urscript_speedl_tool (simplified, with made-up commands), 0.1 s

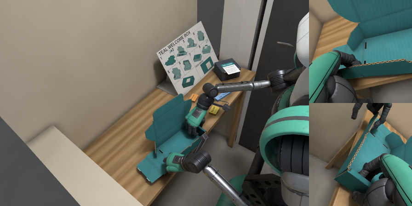R 94 874 655, -1 100 2, -74 1 -67, 5, tips 14 32 123, 22 53 121, 6 52 120, -11 48 64, -21 40 52. L -5 863 478, 8 98 17, 89 1 -46, 51, tips 15 -14 124, 24 -79 125, 7 -81 125, -10 -40 66, -22 -39 60. Base. Camera 910, -9 70 71, 99 13 0

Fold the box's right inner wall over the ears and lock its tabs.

right: speedl(in_tool([0.013, -0.005, 0.024, 0.24, -0.02, -0.14]), a=5)
right: rq_move(255)
right: set_thumb([0.000, 0.000, 0.000])
right: set_index([0.000, 0.000, 0.000])
right: set_middle([0.000, 0.000, 0.000])
right: set_ring([0.000, 0.000, 0.000])
right: set_little([0.000, 0.000, 0.000])
left: speedl(in_tool([0.014, -0.010, -0.012, 0.07, 0.02, 0.04]), a=5)
left: rq_move(126)
left: set_thumb([0.000, 0.000, 0.000])
left: set_index([0.000, 0.000, 0.000])
left: set_middle([0.000, 0.000, 0.000])
left: set_ring([0.000, 0.000, 0.000])
left: set_little([0.000, 0.000, 0.000])
set_base([0.000, 0.000, 0.00])
